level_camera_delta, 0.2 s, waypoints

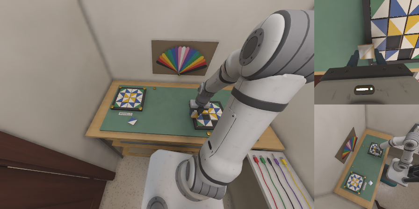R 256 597 394, -1 100 0, 100 1 -4, 47. Base. Camera 672, 0 78 62, 100 0 0

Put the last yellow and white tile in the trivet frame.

R556502503500500499490 B500500500
